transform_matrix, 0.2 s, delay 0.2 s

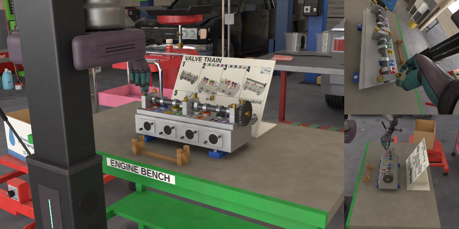R 405 146 176, 0 1 -100, -58 -81 -1, 12, tips 15 27 125, 15 66 125, 6 43 74, -10 40 66, -21 39 59. Base. Camera -735 -825 499, 77 57 -27, 59 -81 -3
matrix: 0.812 -0.584 -0.003 0.405 -0.584 -0.812 0.011 0.146 -0.009 -0.007 -1.000 0.176; gripper: 0.012; thumb: 0.015 0.027 0.125; index: 0.015 0.066 0.125; middle: 0.006 0.043 0.074; ring: -0.010 0.040 0.066; little: -0.021 0.039 0.059
base: 0.000 0.000 0.000

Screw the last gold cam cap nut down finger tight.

matrix: 0.954 0.300 0.002 0.405 0.300 -0.954 -0.002 0.146 0.001 0.002 -1.000 0.177; thumb: 0.015 0.028 0.124
